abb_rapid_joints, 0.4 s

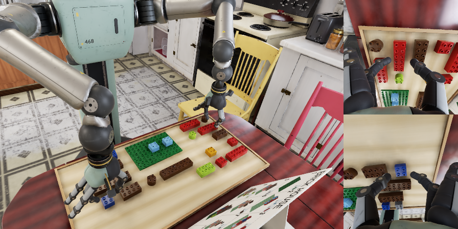R joints 103 20 -125 69 -65 22 -129, 647 -198 824, 0 -1 -100, -1 -100 1, 43, tips 0 -32 145, 23 102 130, 0 30 147, -23 102 130. L joints 110 47 -127 100 -67 9 -41, 531 319 824, 0 1 -100, 100 -4 0, 43, tips 0 31 145, 23 -98 133, 0 -29 147, -23 -98 133. Torso joints 659. Base. Camera 1050 -279 1411, -65 47 -60, 55 83 7
T_ROB_R: MoveAbsJ [102.7,19.6,-125.1,68.6,-65.2,21.7,-129.4], vmax, fine, tool0;
T_ROB_R: g_MoveTo 43.5;
T_ROB_R: Set_thumb [0.0,-31.6,144.7];
T_ROB_R: Set_index [23.0,101.9,129.9];
T_ROB_R: Set_middle [0.0,29.6,146.8];
T_ROB_R: Set_ring [-23.0,101.9,129.9];
T_ROB_L: MoveAbsJ [109.9,47.3,-126.6,100.2,-66.8,8.7,-41.5], vmax, fine, tool0;
T_ROB_L: g_MoveTo 42.5;
T_ROB_L: Set_thumb [0.0,30.9,144.6];
T_ROB_L: Set_index [23.0,-97.9,133.3];
T_ROB_L: Set_middle [0.0,-29.4,146.5];
T_ROB_L: Set_ring [-23.0,-97.7,133.4];
Set_torso [658.7];
Set_base [0.0,0.0,0.0];

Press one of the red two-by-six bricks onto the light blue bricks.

T_ROB_R: Set_thumb [0.0,-31.8,144.7];
T_ROB_R: Set_index [23.0,103.4,129.3];
T_ROB_R: Set_middle [0.0,28.7,146.5];
T_ROB_R: Set_ring [-23.0,103.4,129.2];
T_ROB_L: MoveAbsJ [109.0,47.2,-126.7,99.8,-66.2,8.2,-41.9], vmax, fine, tool0;
T_ROB_L: g_MoveTo 43.2;
T_ROB_L: Set_index [23.0,-102.4,128.9];
T_ROB_L: Set_middle [0.0,-30.0,146.4];
T_ROB_L: Set_ring [-23.0,-102.4,128.7];
Set_base [0.0,0.1,0.0];
